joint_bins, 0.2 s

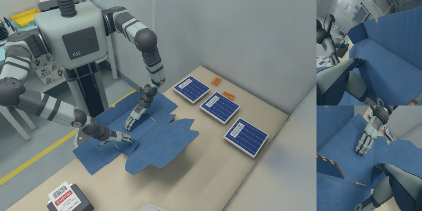R joints 98 23 48 95 21 -5 -91, 470 -59 834, -4 -14 -99, 28 95 -14, 81, tips 13 -31 89, 18 110 89, 3 111 91, -11 111 88. L joints 104 -5 -13 107 -51 11 -82, 390 102 798, 2 -2 -100, -21 98 -2, 81, tips 13 31 89, 18 -110 90, 3 -111 91, -11 -111 87. Torso joints 772. Base. Camera 991 -182 1710, -53 37 -76, 56 83 2

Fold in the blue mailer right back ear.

127 126 128 126 128 129 130 255 128 128 128 128 128 128 128 128 128 128 128 128 128 128 128 128 128 128 128 255 128 128 128 128 128 128 128 129 129 128 128 128 128 128 128 128
